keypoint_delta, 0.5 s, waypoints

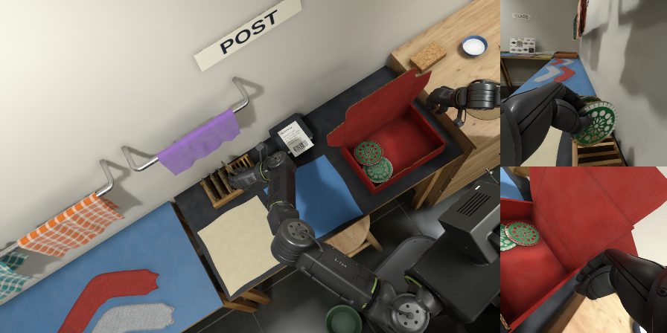R 327 1350 655, 0 100 1, -74 0 67, 4, tips 13 31 105, 18 47 105, 3 48 106, -11 48 102, -23 50 92. L -324 1362 494, -55 69 47, 73 13 68, 1, tips 14 -32 103, 17 -47 105, 3 -45 105, -10 -44 101, -22 -43 92. Base. Camera 1502, -18 92 35, 98 19 0

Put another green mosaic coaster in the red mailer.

R500500499497499504503499498t501500500i500500500m500500500r500501500l500501500 L602476450519500516529511519t500486494i500507497m500505497r501501499l499500500 B500500500
